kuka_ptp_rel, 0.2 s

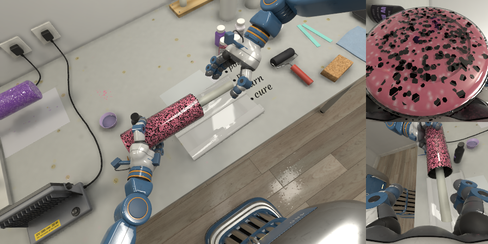R joints 19 57 18 72 18 68 -2, 553 -83 263, -15 79 -59, 95 -6 -32, 87, tips 0 -54 116, 15 55 117, -15 56 116. L joints 69 79 56 111 -48 -14 134, 570 170 185, 80 -55 -24, 29 0 96, 73, tips 0 48 116, 18 -46 118, -13 -49 117. Torso joints 268. Camera 285 161 748, 42 -15 -90, -52 -85 -10

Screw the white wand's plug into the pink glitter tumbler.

R: PTP_REL {A1 3.05, A2 -4.49, A3 1.43, A4 7.19, A5 0.39, A6 -5.28, A7 -5.71}
R: GRIP(86.2)
R: SET_index({index_x 0.0, index_y -1.4, index_z 0.0})
L: PTP_REL {A1 -7.17, A2 -5.66, A3 -5.63, A4 -0.86, A5 10.36, A6 -0.30, A7 2.11}
L: GRIP(58.5)
